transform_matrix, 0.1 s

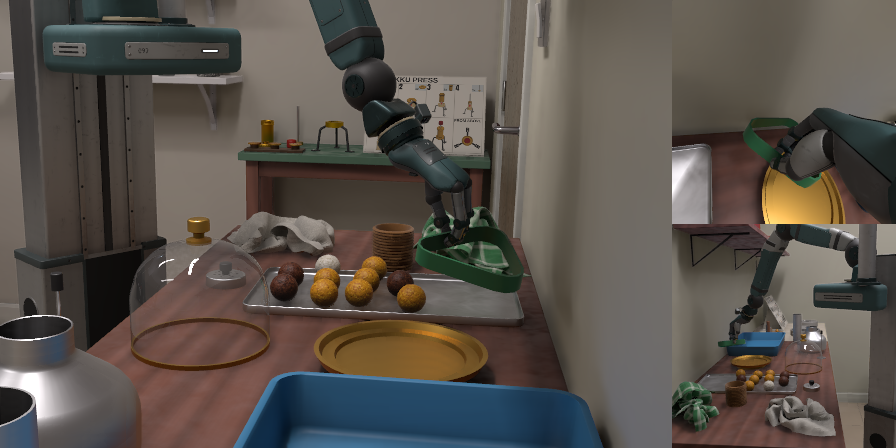R 678 127 160, 2 22 -97, 99 -13 -1, 0, tips 16 39 124, 21 53 125, 5 52 126. Camera 1352 -769 419, -69 69 -22, 70 71 1
matrix: 0.128 0.991 0.022 0.678 0.966 -0.130 0.223 0.127 0.224 -0.007 -0.975 0.160; gripper: 0.000; thumb: 0.016 0.039 0.124; index: 0.021 0.053 0.125; middle: 0.005 0.052 0.126

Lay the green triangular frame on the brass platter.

matrix: 0.212 0.976 0.048 0.669 0.952 -0.217 0.215 0.071 0.220 0.001 -0.975 0.145; thumb: 0.016 0.048 0.121; index: 0.020 0.048 0.123; middle: 0.004 0.048 0.124
